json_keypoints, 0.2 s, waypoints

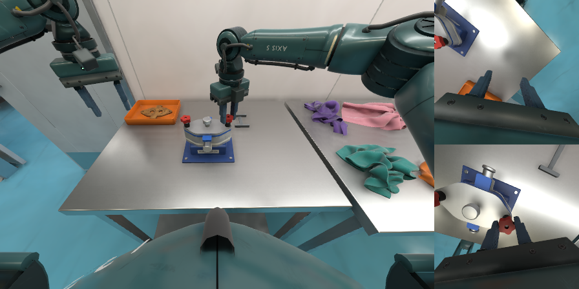R 523 -37 157, 0 0 -100, 58 -82 0, 31. L 458 284 232, -1 0 -100, -46 89 1, 60. Base. Head 0 45. Camera 110 0 437, 71 0 -70, 0 -100 0
{"right": {"points": [522.4, -37.0, 277.0, 508.2, -16.0, 156.9, 537.7, -57.8, 157.0]}, "left": {"points": [458.9, 283.6, 351.8, 439.7, 319.6, 232.1, 476.3, 248.3, 231.6]}, "base": [0.0, 0.0, 0.000], "head": [0.001, 0.780]}

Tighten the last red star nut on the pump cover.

{"right": {"points": [522.4, -37.5, 275.0, 520.5, -27.0, 155.0, 523.4, -46.8, 154.9]}, "left": {"points": [459.3, 283.9, 351.4, 440.1, 319.9, 231.6, 476.6, 248.5, 231.1]}}
